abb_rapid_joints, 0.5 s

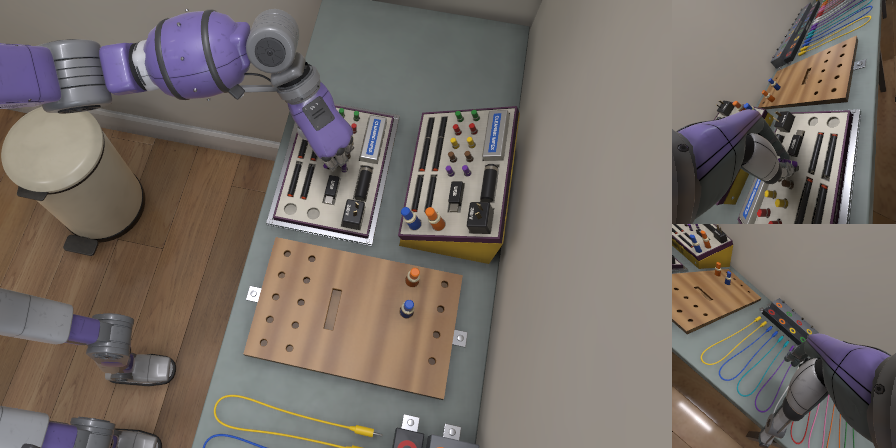R joints 24 33 -12 144 21 -103 33, 362 -192 130, -10 0 -99, 99 0 -10, 96, tips 15 -12 123, 21 106 124, 4 106 125, -13 107 122. L joints 39 34 4 83 59 -76 -62, 513 348 34, 11 9 -99, -64 77 0, 0, tips 15 -38 124, 16 -58 126, 7 -44 67, -10 -41 60. Torso joints 449. Base. Camera 572 -119 914, -4 37 -93, 100 7 -2
T_ROB_R: MoveAbsJ [24.2,32.6,-11.7,143.9,20.9,-103.4,33.3], vmax, fine, tool0;
T_ROB_R: g_MoveTo 96.0;
T_ROB_R: Set_thumb [14.9,-12.0,123.1];
T_ROB_R: Set_index [21.1,105.6,124.2];
T_ROB_R: Set_middle [3.9,106.3,125.3];
T_ROB_R: Set_ring [-12.6,106.7,121.6];
T_ROB_L: MoveAbsJ [39.1,33.8,4.1,82.9,59.5,-75.7,-61.5], vmax, fine, tool0;
T_ROB_L: g_MoveTo 0.0;
T_ROB_L: Set_thumb [15.5,-38.1,124.3];
T_ROB_L: Set_index [15.7,-58.1,126.1];
T_ROB_L: Set_middle [6.5,-44.2,67.2];
T_ROB_L: Set_ring [-9.9,-41.4,59.5];
Set_torso [448.8];
Set_base [0.0,0.0,0.0];

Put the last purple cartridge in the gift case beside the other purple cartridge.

T_ROB_L: MoveAbsJ [36.0,32.6,8.6,81.1,64.6,-71.5,-66.5], vmax, fine, tool0;
T_ROB_L: Set_thumb [16.2,-43.2,122.7];
T_ROB_L: Set_index [16.1,-52.5,124.6];
T_ROB_L: Set_middle [6.5,-44.2,66.6];
T_ROB_L: Set_ring [-9.9,-41.3,59.7];
